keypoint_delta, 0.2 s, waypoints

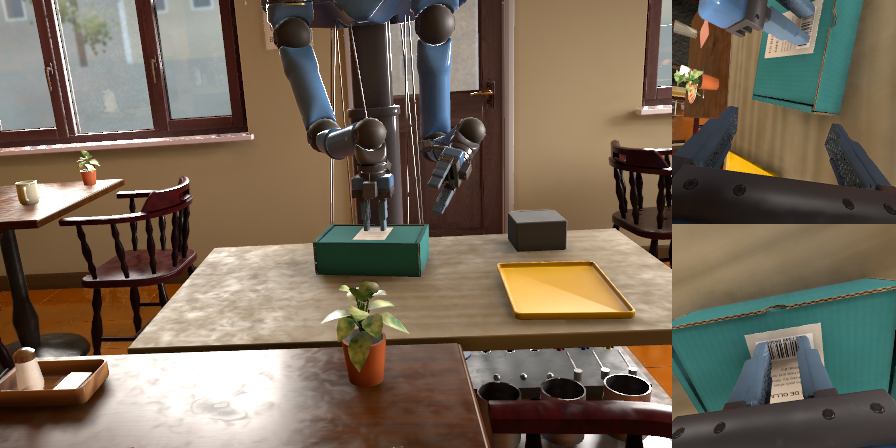R 68 394 1434, 0 100 0, 97 0 -26, 30. L 224 338 1457, -51 61 -61, 16 77 62, 94. Base. Camera 484, -2 26 97, 100 7 0

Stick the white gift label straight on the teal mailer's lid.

R501504500499500501499501501 L500501499500500500500500500 B500500500
